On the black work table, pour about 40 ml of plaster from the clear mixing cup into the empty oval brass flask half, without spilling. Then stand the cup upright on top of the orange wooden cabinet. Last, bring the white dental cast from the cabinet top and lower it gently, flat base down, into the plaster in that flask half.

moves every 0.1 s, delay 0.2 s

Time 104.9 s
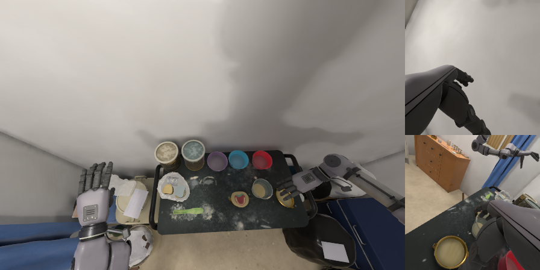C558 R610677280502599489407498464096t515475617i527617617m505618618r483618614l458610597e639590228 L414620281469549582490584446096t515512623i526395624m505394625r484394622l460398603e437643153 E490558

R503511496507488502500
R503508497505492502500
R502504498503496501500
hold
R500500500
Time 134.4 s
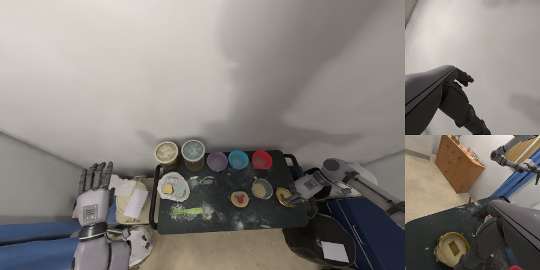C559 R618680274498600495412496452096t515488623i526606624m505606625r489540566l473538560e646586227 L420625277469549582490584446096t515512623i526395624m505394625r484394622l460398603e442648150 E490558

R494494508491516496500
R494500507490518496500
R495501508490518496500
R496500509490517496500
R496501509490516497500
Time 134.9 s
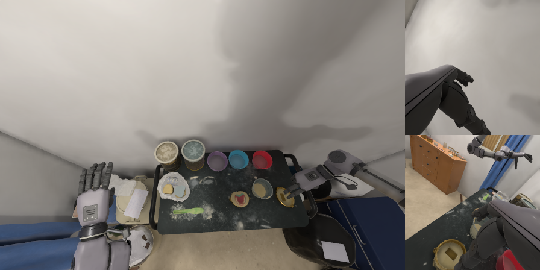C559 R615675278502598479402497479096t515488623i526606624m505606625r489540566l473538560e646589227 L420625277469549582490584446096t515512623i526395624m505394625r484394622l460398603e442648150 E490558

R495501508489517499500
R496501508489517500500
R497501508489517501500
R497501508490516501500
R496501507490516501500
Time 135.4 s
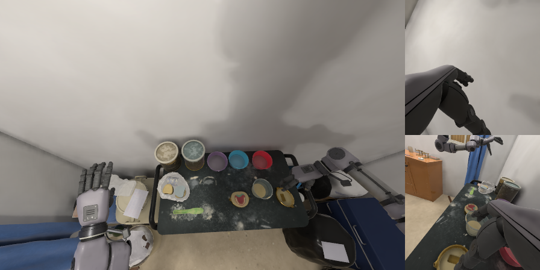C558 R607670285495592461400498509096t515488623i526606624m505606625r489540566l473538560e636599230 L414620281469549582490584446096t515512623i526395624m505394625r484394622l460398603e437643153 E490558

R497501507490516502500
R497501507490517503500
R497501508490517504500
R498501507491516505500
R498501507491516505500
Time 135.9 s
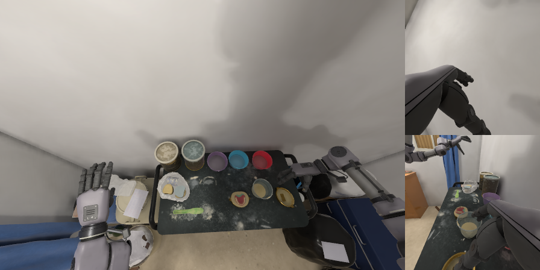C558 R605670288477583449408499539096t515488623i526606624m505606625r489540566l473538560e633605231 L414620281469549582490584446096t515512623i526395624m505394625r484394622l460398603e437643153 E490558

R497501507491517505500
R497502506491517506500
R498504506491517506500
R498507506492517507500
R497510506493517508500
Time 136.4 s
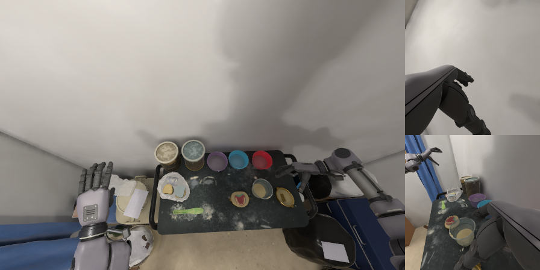C558 R603671291454570446424499565096t515488623i526606624m505606625r489540566l473538560e632607231 L414620281469549582490584446096t515512623i526395624m505394625r484394622l460398603e437643153 E490558

R497513505493516508500
R498514505494516508500
R498515505494517509500
R498514504494516508500
R497513503495513507500
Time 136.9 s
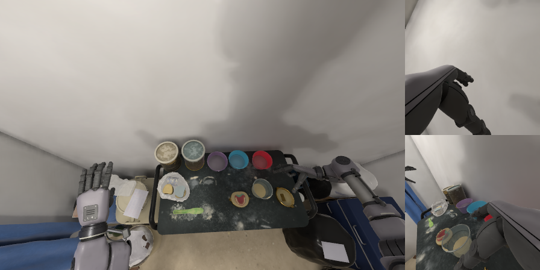C558 R600677295429555456446499584096t515488623i526606624m505606625r489540566l473538560e629613229 L414620281469549582490584446096t515512623i526395624m505394625r484394622l460398603e437643153 E490558

R498509503497510505500
R499506502498506503500
R500503501499503501500
hold
hold
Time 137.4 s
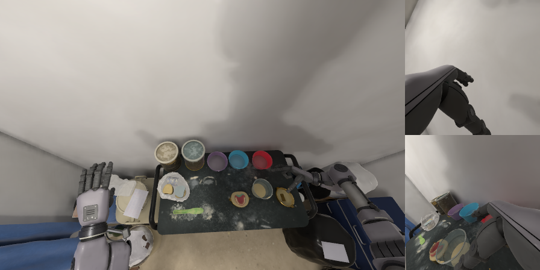C559 R605685293419547465460500592096t515488623i526606624m505606625r489540566l473538560e633621224 L420625277469549582490584446096t515512623i526395624m505394625r484394622l460398603e442648150 E490558

hold
Rt500498499i500503499m500501500r500500501
Rt500491496i501511494m500507497r500500509l500499503
Rt500482491i502517490m500515492r499514533l500502520
Rt500478486i502521484m500522484r496556546l494530543
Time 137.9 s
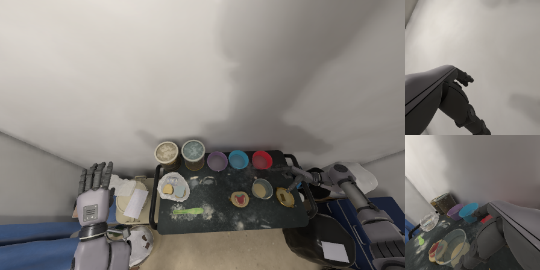C558 R599681296419547465461500592096t515486622i526609623m505608625r489540568l473538560e627616228 L414620281469549582490584446096t515512623i526395624m505394625r484394622l460398603e437643153 E490558

Rt500483488i502519485m500521483r493585529l485574531
Ri501512488l482584501
Rt500496496i501506493r496544488l487560479
Rr498518491
Rt500499499i500496503m500499501r500504499l500502498
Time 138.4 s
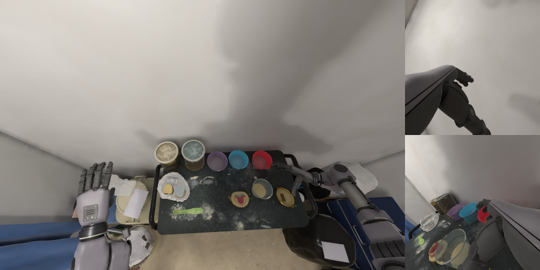C558 R599681296419547465460500592096t515463608i529632606m505633606r482624607l456619589e627616228 L414620281469549582490584446096t515512623i526395624m505394625r484394622l460398603e437643153 E490558

R496503498t500503502i499492507m500495505r501496505l502493508
R491507496t500507504i499489509m500492507r501490508l502491511
R484513492t500508508i499494505m500490509r501495504l501497504
R478518490t500507507i499495504m500494504r501495504l501497503
R474521487i500497503m500495504r500496503l500498502
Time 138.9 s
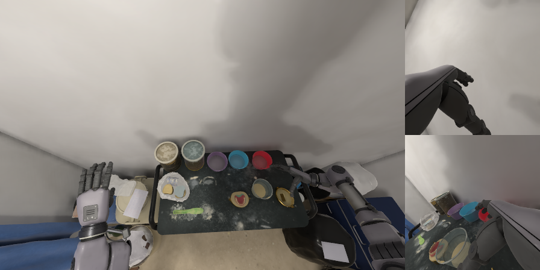C558 R596683295419547465460500592096t515468611i528622613m505626612r482624610l457616592e626618226 L414620281469549582490584446096t515512623i526395624m505394625r484394622l460398603e437643153 E490558

R472522486t500503501i500498501m500499500
R475519487t500499499i500499501r500500501l500499500
R479516489t500502501i500499501m500498502r500499501
R484511491t499504502i500496502m500498501
R487508492t499511505i500492503m500496501l500501499
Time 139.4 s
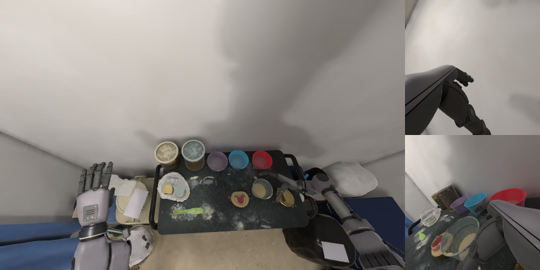C559 R589698284419547465460500592096t515472615i528620616m505622615r482621613l458613595e627629216 L420625277469549582490584446096t515512623i526395624m505394625r484394622l460398603e443648150 E490558

R492505495t500499500i500500499m500499501
Rt500499500i500501500
R500500500t500503502i500499501m500499501
Rt500513505i500493503m500496501
Rt500496498i500498502m500497503r500497503l500501499
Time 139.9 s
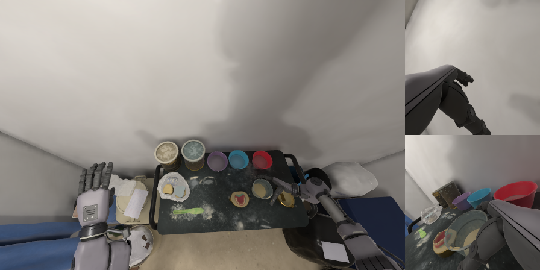C559 R585701282419547465460500592096t515476618i527617617m505620617r483620614l458612596e626631214 L420625277469549582490584446096t515512623i526395624m505394625r484394622l460398603e443648150 E490558

Rt501499500i500496503m500496503r501493503l501494504
Rt502508503i499492503m500492502r501492503
Rt502509503i499492503m500492502r501492503l501494504
Rt502518506i500497502m500497503r501492503l501494504
Rt502518505i500497502m500497503r501491502l501494503
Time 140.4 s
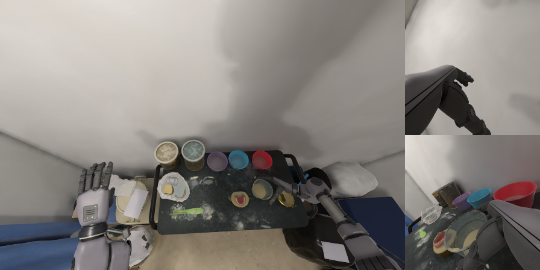C558 R579696286419547465460500592096t516486622i526607622m505610620r483611617l460603602e620626218 L414620281469549582490584446096t515512623i526395624m505394625r484394622l460398603e437643153 E490558

Rt502516504i499491502m500497503r501491502l501494503
Rt502518503i499491503m500496503r501492502l501497502
Rt502518502i499491502m500496502r501494502l501497501
Rt502518502i500495502m500494502r501494502l501497501
Rm500493502r501494501l501497501
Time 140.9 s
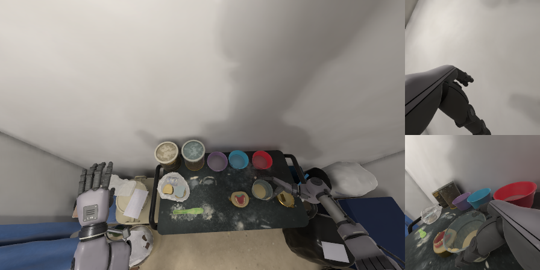C558 R579696286419547465460500592091t518500626i526607622m505606625r485599621l462595607e620626218 L414620281469549582490584446096t515512623i526395624m505394625r484394622l460398603e437643153 E490558

Rt502513502i499492503m500494502r501494501
Ri499493502m500493501r501493501
Rr501493501
Rt501515502m500495501r501493501
hold
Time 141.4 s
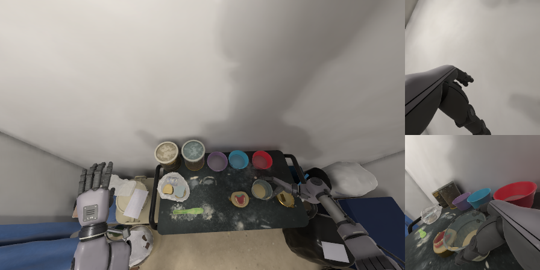C558 R579696286419547465460500592088t519501627i526607622m505601626r485594622l463589609e620626218 L414620281469549582490584446096t515512623i526395624m505394625r484394622l460398603e437643153 E490558

hold
hold
hold
hold
R500495500
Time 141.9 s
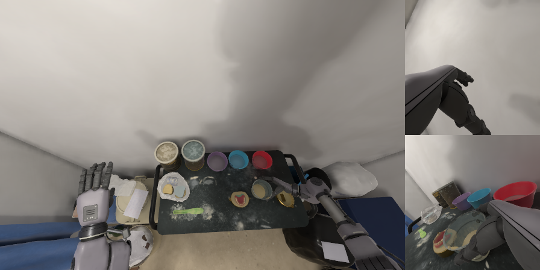C558 R579696286419547465460500592088t520501627i526607622m505602627r485593623l463589609e620626218 L414620281469549582490584446096t515512623i526395624m505394625r484394622l460398603e437643153 E490558

R500488500
R501477500
R501468501
R501463501
R500462500
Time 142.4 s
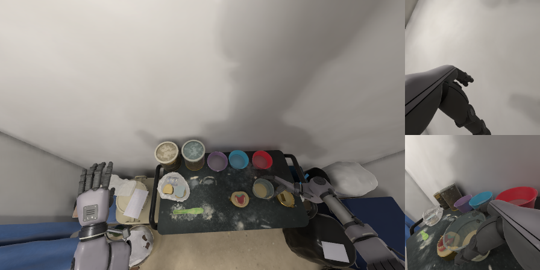C559 R585692282419547465460500592088t520501627i526607622m505602627r485593623l463589609e632623213 L420625277469549582490584446096t515512623i526395624m505394625r484394622l460398603e442648150 E490558

R500469500
R500477500
R500487500
R500494500
hold
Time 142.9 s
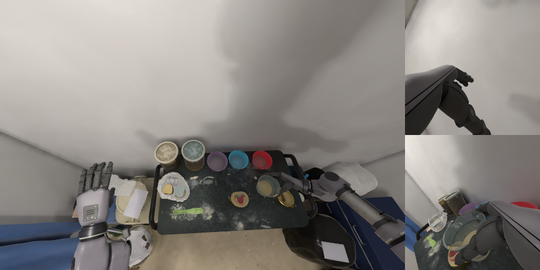C558 R579674286419547465460500592088t520501627i526607622m505602627r485593623l463589609e636602219 L414620281469549582490584446096t515512623i526395624m505394625r484394622l460398603e437643153 E490558

hold
hold
B498500494
R500500500 B494500479
B489501461
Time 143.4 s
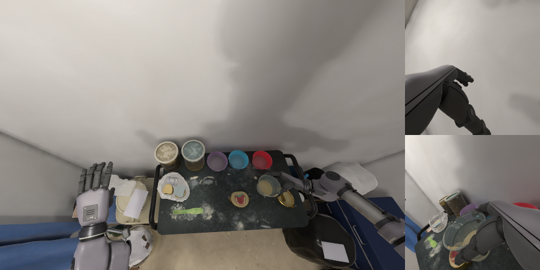C558 R580673286419547465461500592088t520501627i526607622m505602627r485593623l463589609e636602218 L414620281469548582490584446096t515512623i526395624m505394625r484394622l460398603e436643154 E490558

B485502448
B485502446
B487501455
B492500473
hold
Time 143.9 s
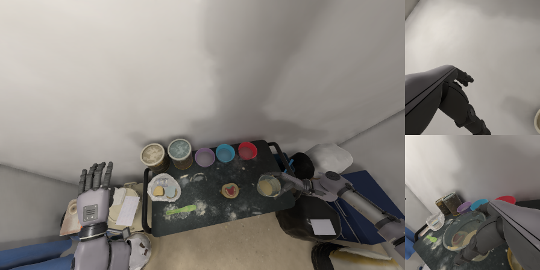C558 R585677276417547470466500594088t520501627i526607622m505602627r485593623l463590609e638605207 L419624281473549583487584447096t515512623i526395624m505394625r484394622l460398603e435647153 E490558

hold
hold
hold
hold
hold
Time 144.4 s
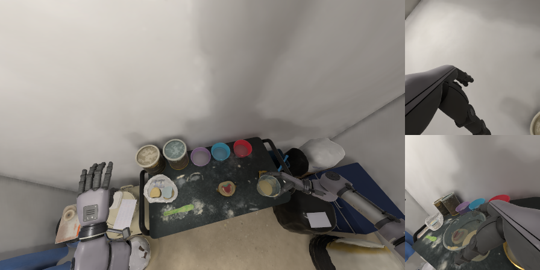C558 R584674284419547466461500592088t520501627i526607622m505602627r485593623l463590609e641602217 L419621280469549582489584446096t515512623i526395624m505394625r484394622l460398603e441644153 E490558

hold
R507500506501499498500
R515500512503498495500
R525499521505496491500
R532499527506494488500
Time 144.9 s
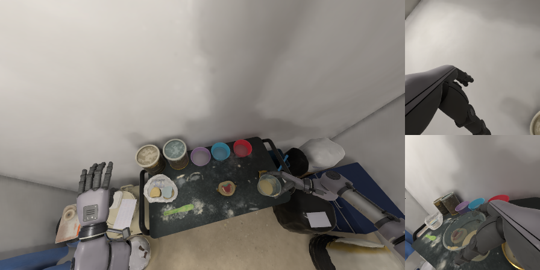C558 R587674286421550465460500592088t520501627i526607622m505602627r485593623l463590609e641603218 L419621280469549582489584446096t515512623i526395624m505394625r484394622l460398603e441644153 E490558

R537500533507494486500
R539501534508494486500
R539502534509493485500
R536503531509493484500
R528505524509495483500
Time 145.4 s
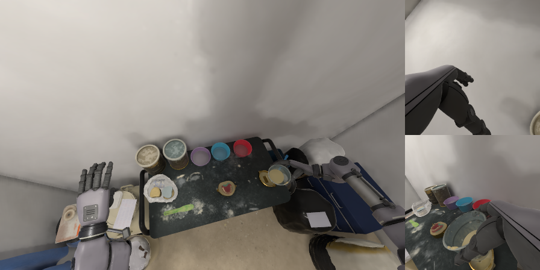C558 R607675302439571465450499587088t520501627i526607622m505602627r485593623l463590609e637608227 L419621280469549582489584446096t515512623i526395624m505394625r484394622l460398603e441644153 E490558

R518509515509497483500
R507512506510499483500
R500514501511499483500
R496513497511500483500
R495511496511500484500
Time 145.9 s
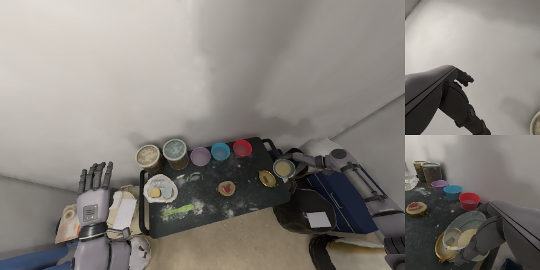C558 R616681310465591476445501584088t520501627i526607622m505602627r485593623l463591608e637608228 L419621280469549582489584446096t515512623i526395624m505394625r484394622l460398603e441644153 E490558

R494508496510500485500
R494506497509500487500
R495503498507500491500
R497502498505500494500
hold
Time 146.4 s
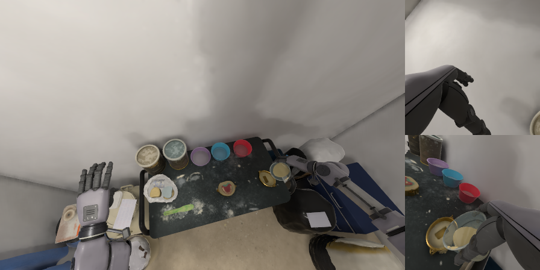C558 R614686308488599492445500584088t520501627i526607622m505602627r485593623l463591608e640603220 L419621280469549582489584446096t515512623i526395624m505394625r484394622l460398603e441644153 E490558

R499500500501500499500
hold
R500500500
hold
hold
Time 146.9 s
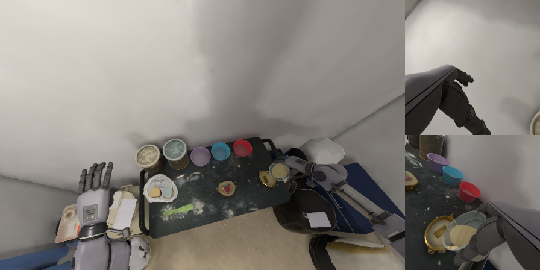C558 R613686308491599494445500584088t520501627i526607622m505602627r485593623l463591608e641603219 L419621280469549582489584446096t515512623i526395624m505394625r484394622l460398603e441644153 E490558

hold
hold
hold
hold
hold
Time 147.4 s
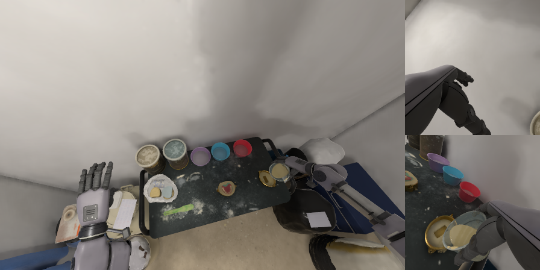C558 R614686308491599494445500584088t520501627i526607622m505602627r485593623l463591608e641603219 L419621280469549582489584446096t515512623i526395624m505394625r484394622l460398603e441644153 E490558

hold
R498499501501500498500
R495498501502500496500
R495497500503500495500
R497497499503500496500
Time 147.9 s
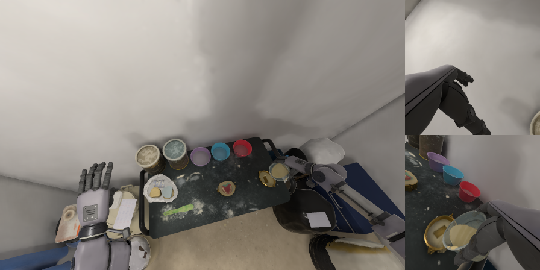C558 R613686309494600496445500584088t520501627i526607622m505602627r485593623l463591608e640603218 L419621280469549582489584446096t515512623i526395624m505394625r484394622l460398603e441644153 E490558

R499497500502500497500
R499498500502500498500
R499499500
hold
hold
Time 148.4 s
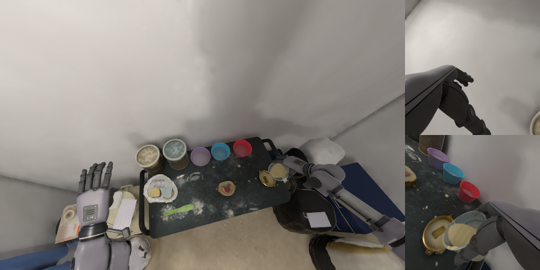C558 R612685308498600499445500584088t520501627i526607622m505602627r485593623l463591608e641602217 L419621280469549582489584446096t515512623i526395624m505394625r484394622l460398603e441644153 E490558

hold
hold
hold
hold
hold
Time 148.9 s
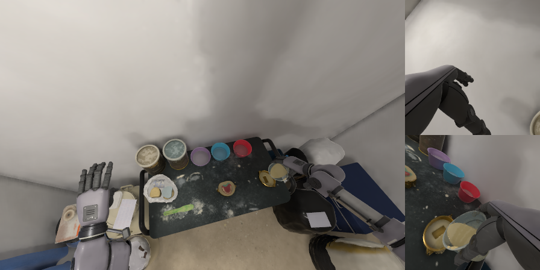C558 R612685308498600499445500584088t520501627i526607622m505602627r485593623l463591608e641602217 L419621280469549582489584446096t515512623i526395624m505394625r484394622l460398603e441644153 E490558

hold
R500499500500499499500
R499499499500499498500
hold
hold
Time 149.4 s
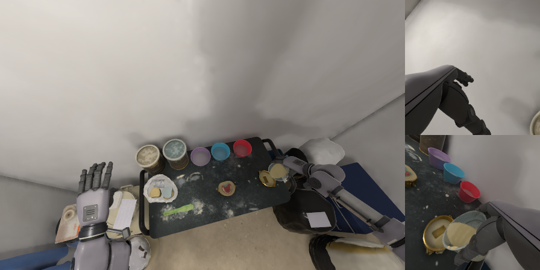C558 R612685308500600499445500583088t520501627i526607622m505602627r485593623l463591608e641602217 L419621280469549582489584446096t515512623i526395624m505394625r484394622l460398603e441644153 E490558

hold
hold
hold
hold
hold
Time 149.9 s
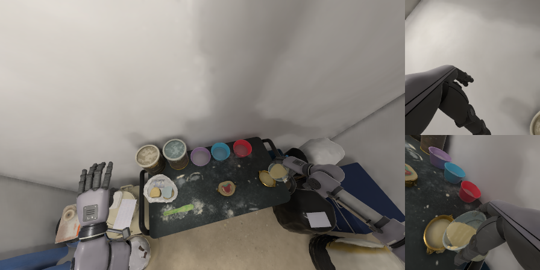C558 R612685308500600499445501583088t520501627i526607622m505602627r485593623l463591608e641602217 L419621280469549582489584446096t515512623i526395624m505394625r484394622l460398603e441644153 E490558

hold
hold
R500499500501501499500
R499498500502501499500
hold
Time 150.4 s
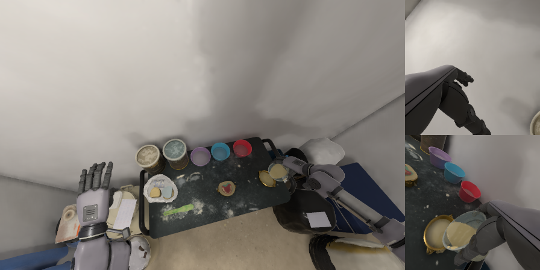C558 R612685308501600500445500584088t520501627i526607622m505602627r485593623l463591608e641602217 L419621280469549582489584446096t515512623i526395624m505394625r484394622l460398603e441644153 E490558

hold
hold
hold
hold
hold
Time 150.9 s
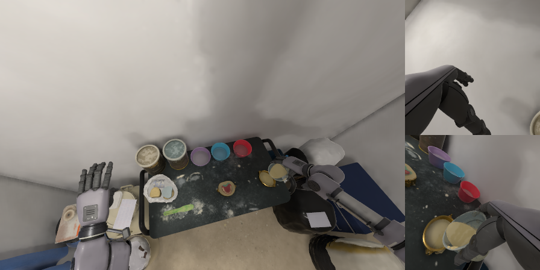C558 R611685308501600501445500584088t520501627i526607622m505602627r485593623l463591608e641601216 L419621280469549582489584446096t515512623i526395624m505394625r484394622l460398603e441644153 E490558

hold
hold
hold
R500499500501500499500
R500499500501500498500
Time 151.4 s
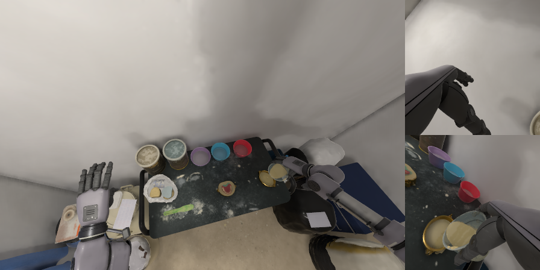C558 R611685308501600501445500584088t520501627i526607622m505602627r485593623l463591608e641601216 L419621280469549582489584446096t515512623i526395624m505394625r484394622l460398603e441644153 E490558

hold
hold
hold
hold
hold
